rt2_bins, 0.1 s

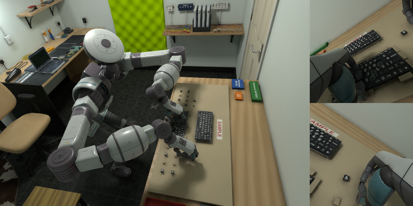R 704 -422 21, 0 0 -100, 99 -13 0, 0, tips 24 43 134, 27 73 136, 8 55 93. L 614 -169 21, 0 0 -100, -100 -6 1, 1, tips 24 -42 133, 27 -72 136, 9 -55 79. Camera 780 -1047 964, -24 72 -65, 97 21 -11

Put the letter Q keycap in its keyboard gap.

0 128 128 128 128 128 128 255 128 130 127 128 126 127 128 128 126 128 128 128 128 128 128 245 128 128 128 128 127 128 128 128 129
